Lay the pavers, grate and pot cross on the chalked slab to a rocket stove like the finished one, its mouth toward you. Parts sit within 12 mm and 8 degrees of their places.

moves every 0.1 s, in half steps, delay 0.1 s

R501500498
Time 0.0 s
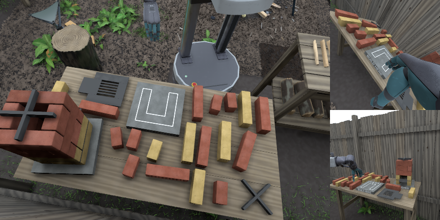C564 R495682451500600500517500402093t515490622i521603619m504605623r487605619l472601598e510634487

R509502492500498500500t500504500i500497501m500496500r500496500l500498501
R519504485500496500500t500507500i500494502m500493500r500493500l500495503
R531508473500492500500t500510500i500491503m500490500r500490500l500493504
R545512461500488500500t500510500i500490503m500489500r500490500l500494503
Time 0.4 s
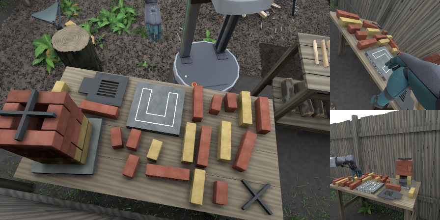C564 R498683449500600500520500402089t515495622i521599620m504600623r488600620l472598600e511635486

R559516448500484500500t500504500i500498500m500499500r500495500
R572520438500482500500t501516500i500493501m500496500r500495500l501496502
R578520433500480500500t500501500i500498501r500499500l501498501
R581522430500478500500t500501500i500497501m500495500r500498500l500497501
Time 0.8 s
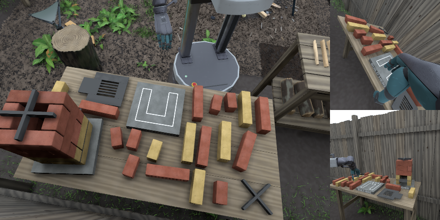C564 R511687437500600500532500405069t515508622i521591622m504593623r488592620l472592603e520638476

R581524430500478500500t500507500i500495501m500496500
R581522430498478499500t501521498i499489501m500494500l500499500
R580522431499480498500t500498500i500499500m500499500
R581522430499480498500i500504500m500501500
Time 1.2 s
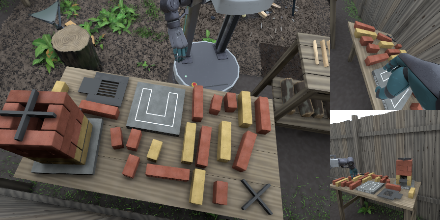C564 R529692422499600500547500412051t516519622i521583623m504587623r488591620l472590604e531642462

R581522430498478499500m500503500
R578522431500478500500
R578524431500480500500i500501500
R581524430498480499500
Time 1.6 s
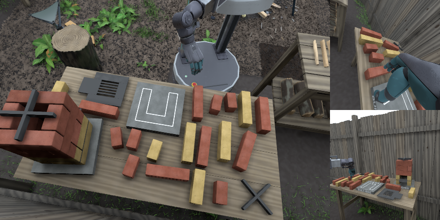C564 R547697407499600501561501421068t515506622i521589623m504590623r488591620l472590604e542646447

R581522430499478498500
R579522429499478498500
R576524430498480499500
R578524431500480500500
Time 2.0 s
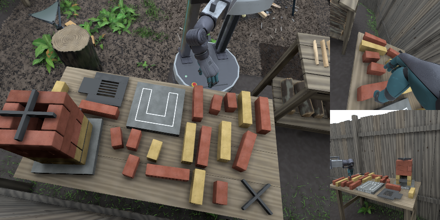C564 R564702391500600500573500432069t515505622i521589623m504590623r488591620l472590604e553650431

R579522429500478500500
R579522429499478498500
R578524431499480498500
R579524429498480499500
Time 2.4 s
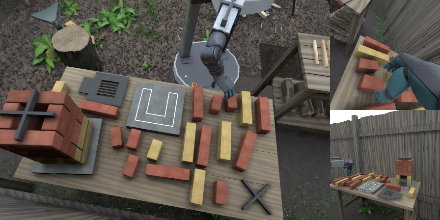C564 R582708376500600500584500445069t515505622i521589623m504590623r488591620l472590604e565655413

R579524429498480499500
R578522431500480500500
R576522430500478500500
R576524430499478498500
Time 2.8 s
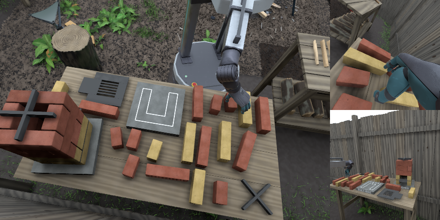C564 R600713361499600501591501459069t515505622i521589623m504590623r488591620l472590604e578659395

R578524431499480498500
R578522431498480499500
R573520436498480499500
R564518444500482500500
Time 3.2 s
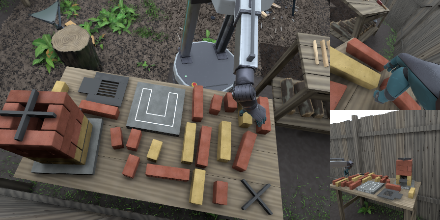C564 R617718346500600500597500475069t515505622i521589623m504590623r488591620l472590604e592664376

R551514454500486500500
R537510467499492498500
R520506483499496498500
R508502494
